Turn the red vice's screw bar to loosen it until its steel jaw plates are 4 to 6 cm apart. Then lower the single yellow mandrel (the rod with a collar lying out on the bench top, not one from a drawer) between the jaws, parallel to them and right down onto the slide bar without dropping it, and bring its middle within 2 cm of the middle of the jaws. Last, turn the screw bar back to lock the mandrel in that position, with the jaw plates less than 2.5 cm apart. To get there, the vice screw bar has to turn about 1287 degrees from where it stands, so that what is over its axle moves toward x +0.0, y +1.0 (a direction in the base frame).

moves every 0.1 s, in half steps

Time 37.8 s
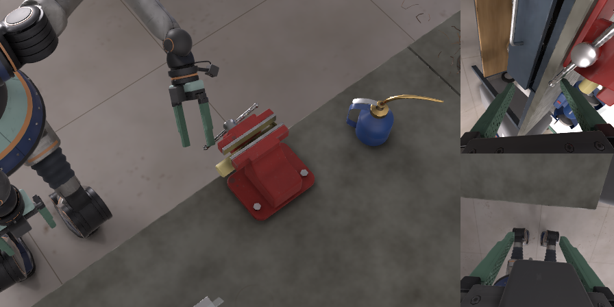C564 R393812361499600500420499440080e326761340 L469856432517558420568435467080e411810533

hold
hold
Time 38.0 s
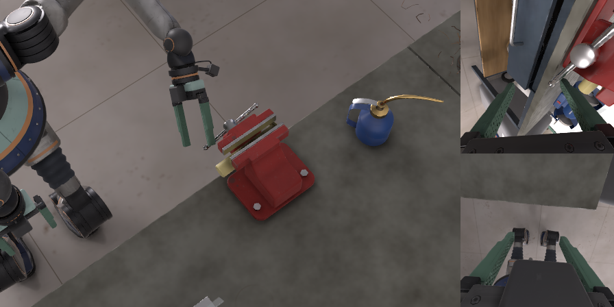C564 R393812361499600500420499440080e326761340 L469856432517558421569435467080e411810533

hold
L500500500
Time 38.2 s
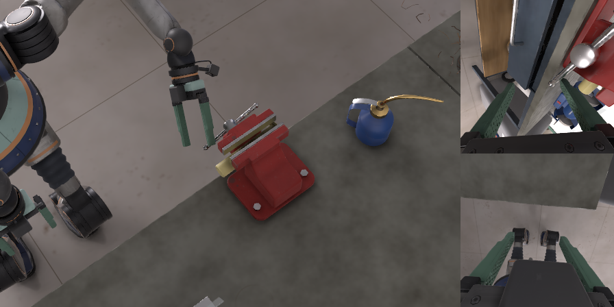C564 R393811361499600500420499440080e326761340 L469856432517559421569435467080e411810533

L500498502
L496488516
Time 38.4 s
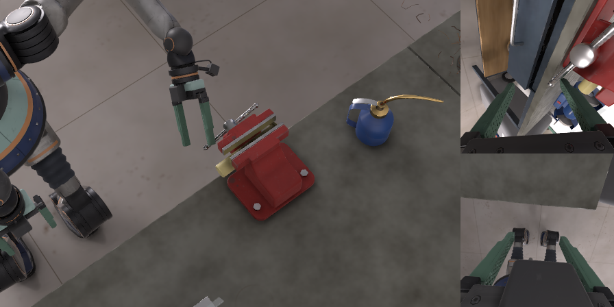C564 R393811361499600500420499440080e326761340 L469855432517559421569435467080e411810533

L493476533
L490462551
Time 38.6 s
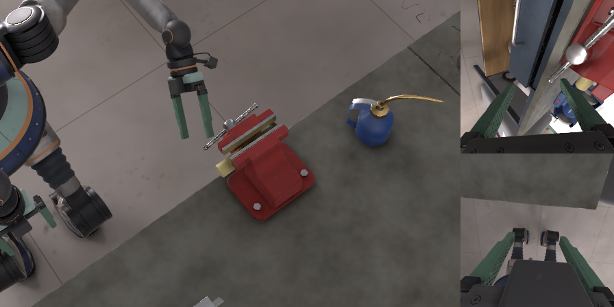C564 R393811361499600500420499440080e326761340 L468852437517559421569436467080e408810534

L486450563
L485446571
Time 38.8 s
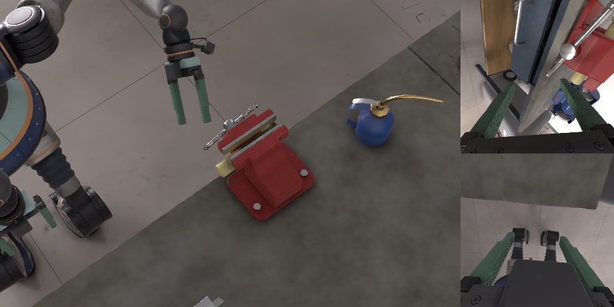C564 R393811361499600500420499440080e326761340 L467848443517559421569436467080e401810536

L485446571
L489456559
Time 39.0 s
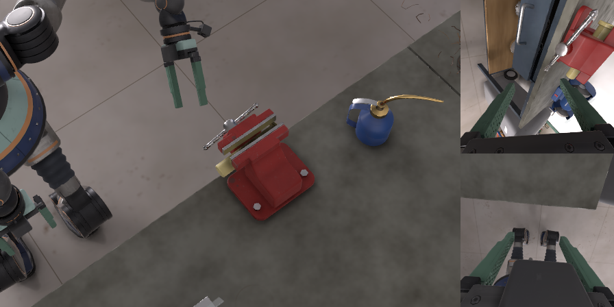C564 R393811361499600500420499440080e326761340 L465840452518559421569435467080e395809537

L492468541
L497482522
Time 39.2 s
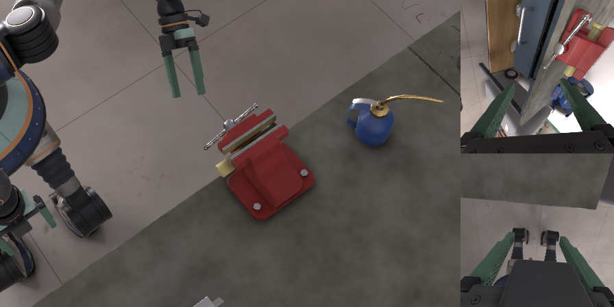C564 R393811361499600500420499440080e326761340 L464838455517559421569435467080e391809538

L499494508
hold
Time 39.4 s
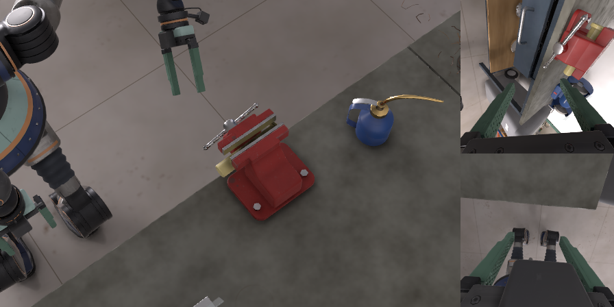C564 R393811361499600500420499440080e326761340 L464837456517559421569436467080e391809538

hold
hold
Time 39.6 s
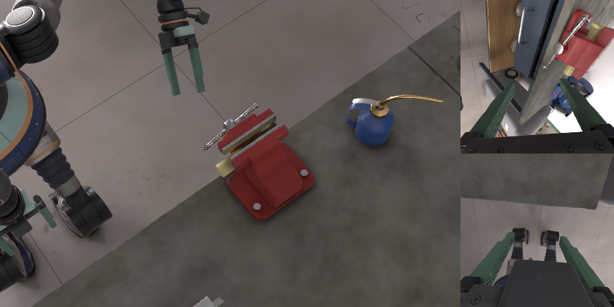C564 R393811361499600500420499440080e326761340 L464837456517559421569436467080e391809538

hold
hold
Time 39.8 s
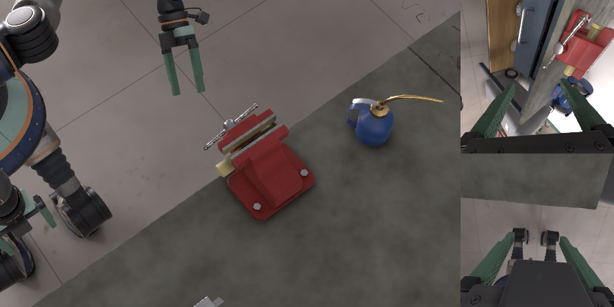C564 R393811361499600500420499440080e326761340 L464837456517559421569436467080e391809538

hold
hold
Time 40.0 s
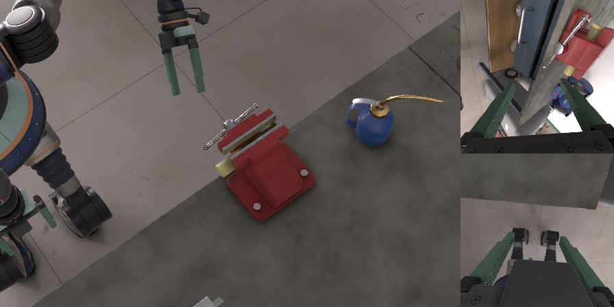C564 R393811361499600500420499440080e326761340 L464837456517559421569436467080e391809538

done
